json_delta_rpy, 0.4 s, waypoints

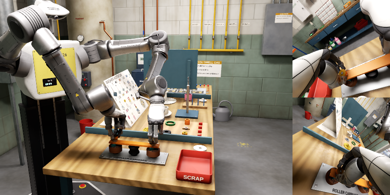R 524 54 873, 0 0 -100, -33 94 0, 19, tips 16 33 134, 26 67 134, 7 68 135, -11 47 60. L 667 148 873, 0 0 -100, -70 71 0, 18, tips 16 -34 134, 27 -68 135, 6 -67 134, -11 -46 60. Base. Camera 1366 -557 1324, -70 67 -26, 69 72 -1

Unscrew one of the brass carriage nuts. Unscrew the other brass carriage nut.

{"right": {"position": {"x": 0.3, "y": 1.0, "z": 0.2}, "rotation": {"roll": -0.1, "pitch": 0.0, "yaw": 6.4}, "grip": 0.05, "thumb": {"thumb_x": 0.1, "thumb_y": -0.7, "thumb_z": -0.1}, "index": {"index_x": 0.0, "index_y": -0.7, "index_z": 0.0}, "middle": {"middle_x": -0.1, "middle_y": -0.7, "middle_z": 0.2}, "ring": {"ring_x": 0.0, "ring_y": 0.1, "ring_z": 0.0}}, "left": {"position": {"x": -0.5, "y": -1.9, "z": 1.1}, "rotation": {"roll": 0.0, "pitch": -0.3, "yaw": 6.5}, "grip": 0.05, "thumb": {"thumb_x": 0.0, "thumb_y": 0.2, "thumb_z": -0.9}, "index": {"index_x": 0.2, "index_y": -0.2, "index_z": 0.0}, "middle": {"middle_x": 0.0, "middle_y": -1.0, "middle_z": 0.0}, "ring": {"ring_x": 0.0, "ring_y": 0.9, "ring_z": 0.6}}, "base": {"forward": 0.2, "left": 0.0, "turn_left": 0.0}}
